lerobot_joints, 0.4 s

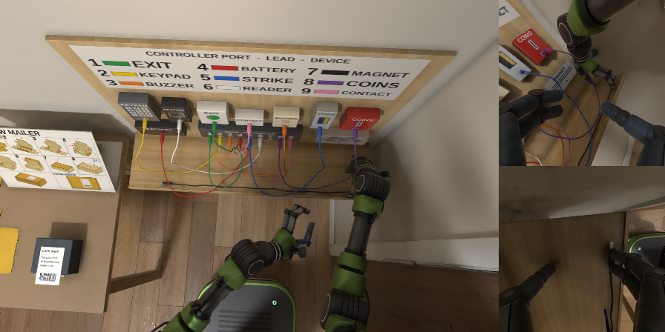R joints 14 21 70 11 -53 162, 646 -350 22, -1 -1 -100, -100 0 1, 80, tips 0 -47 145, 12 51 146, -12 50 146. L joints -39 -1 102 33 -59 18, 496 -188 173, 75 -63 -21, -56 -44 -70, 48, tips 0 33 130, 12 -32 131, -12 -32 131. Torso joints 691. Base. Camera 394 -37 1268, 22 3 -98, 5 -100 -2
{"right_j1.pos": 14.5, "right_j2.pos": 21.2, "right_j3.pos": 69.8, "right_j4.pos": 11.2, "right_j5.pos": -53.1, "right_j6.pos": 161.6, "right_grip.pos": 64, "right_thumb_x.pos": 0.0, "right_thumb_y.pos": -47.0, "right_thumb_z.pos": 145.3, "right_index_x.pos": 11.5, "right_index_y.pos": 50.8, "right_index_z.pos": 145.6, "right_middle_x.pos": -11.5, "right_middle_y.pos": 49.6, "right_middle_z.pos": 146.5, "left_j1.pos": -39.4, "left_j2.pos": -1.1, "left_j3.pos": 102.5, "left_j4.pos": 32.5, "left_j5.pos": -58.8, "left_j6.pos": 18.4, "left_grip.pos": 38, "left_thumb_x.pos": 0.0, "left_thumb_y.pos": 33.2, "left_thumb_z.pos": 129.6, "left_index_x.pos": 11.5, "left_index_y.pos": -31.8, "left_index_z.pos": 130.9, "left_middle_x.pos": -11.5, "left_middle_y.pos": -31.9, "left_middle_z.pos": 130.7, "t1.pos": 691.4, "forward.pos": 0.0, "left.pos": 0.0, "turn_left.pos": 0.0}

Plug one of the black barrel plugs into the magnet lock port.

{"right_j1.pos": 14.0, "right_j2.pos": 25.4, "right_j3.pos": 62.5, "right_j4.pos": 12.0, "right_j5.pos": -49.5, "right_j6.pos": 161.3, "right_grip.pos": 53, "right_thumb_x.pos": 0.0, "right_thumb_y.pos": -46.6, "right_thumb_z.pos": 145.3, "right_index_x.pos": 11.5, "right_index_y.pos": 41.4, "right_index_z.pos": 147.3, "right_middle_x.pos": -11.5, "right_middle_y.pos": 42.6, "right_middle_z.pos": 146.2, "left_j1.pos": -39.3, "left_j2.pos": -0.8, "left_j3.pos": 102.2, "left_j4.pos": 32.6, "left_j5.pos": -59.0, "left_j6.pos": 18.4, "left_grip.pos": 38, "left_thumb_x.pos": 0.0, "left_thumb_y.pos": 33.5, "left_thumb_z.pos": 129.5, "left_index_x.pos": 11.5, "left_index_y.pos": -32.0, "left_index_z.pos": 131.0, "left_middle_x.pos": -11.5, "left_middle_y.pos": -32.1, "left_middle_z.pos": 130.7, "t1.pos": 690.7, "forward.pos": 0.2, "left.pos": 0.0, "turn_left.pos": 0.0}
